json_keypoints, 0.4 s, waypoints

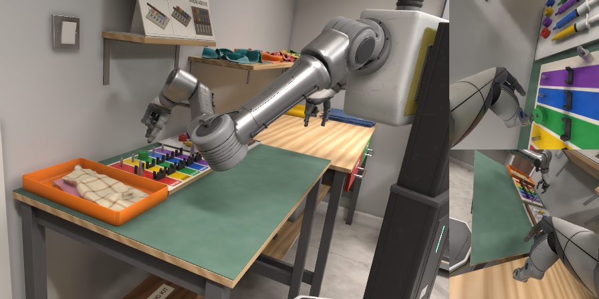R 408 -222 130, 0 0 -100, 34 94 0, 47, tips 12 8 134, 16 94 136, 7 47 81, -11 43 71. L 616 419 85, 15 35 -93, -92 39 -1, 28, tips 14 -20 134, 16 -82 136, 7 -47 80, -11 -43 71. Base. Camera -401 1083 434, 68 -68 -29, -68 -73 11
{"right": {"points": [408.0, -222.3, 249.9, 396.3, -253.5, 129.9, 418.7, -190.8, 129.9], "thumb": [11.5, 7.6, 134.2], "index": [16.3, 93.8, 135.7], "middle": [7.0, 46.9, 80.5], "ring": [-10.6, 43.4, 71.2]}, "left": {"points": [597.7, 377.3, 196.5, 593.8, 428.2, 85.3, 637.9, 409.5, 85.6], "thumb": [13.6, -20.2, 134.1], "index": [16.5, -81.6, 135.6], "middle": [6.9, -47.0, 80.3], "ring": [-10.6, -43.2, 70.9]}, "base": [0.0, 0.0, 0.000]}

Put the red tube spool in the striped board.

{"right": {"points": [408.5, -222.9, 249.7, 396.7, -254.0, 129.7, 419.2, -191.3, 129.7], "thumb": [11.7, 7.5, 134.2], "index": [16.3, 93.1, 135.7], "middle": [6.6, 46.9, 80.3], "ring": [-10.6, 43.1, 71.5]}, "left": {"points": [672.2, 244.7, 195.3, 669.6, 296.1, 84.3, 713.3, 275.1, 84.1], "thumb": [13.6, -20.1, 134.0], "index": [16.5, -81.4, 135.6], "middle": [6.9, -47.0, 80.1], "ring": [-10.6, -43.1, 70.9]}, "base": [0.0, -0.1, 0.000]}
